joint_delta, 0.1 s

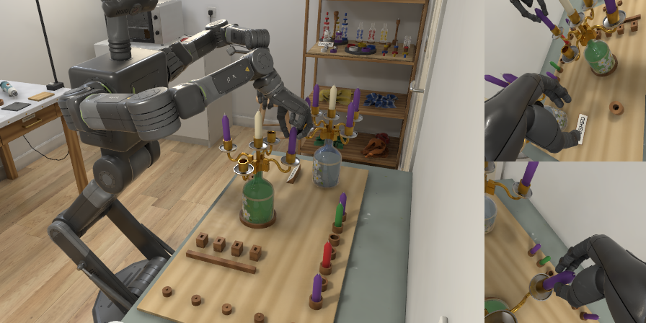R joints 105 23 -87 89 74 -73 49, 554 -18 1087, 0 -1 -100, 94 34 -1, 15, tips 15 31 124, 25 58 126, 6 64 125, -10 43 56, -22 42 51. L joints 136 78 -120 124 108 -59 -7, 378 258 1056, 0 0 -100, -64 77 0, 45, tips 15 -16 124, 24 -76 125, 6 -77 125, -10 -40 66, -22 -39 59. Torso joints 289. Base. Camera 805 -1046 1571, -32 82 -48, 93 36 -2

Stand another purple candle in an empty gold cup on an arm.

R509497508492510490493503t500498500i500503500m500502500r500499500l500500500 L500500500500500500500499t500500500i500500500m500500500r500500499l501500500 B500500500
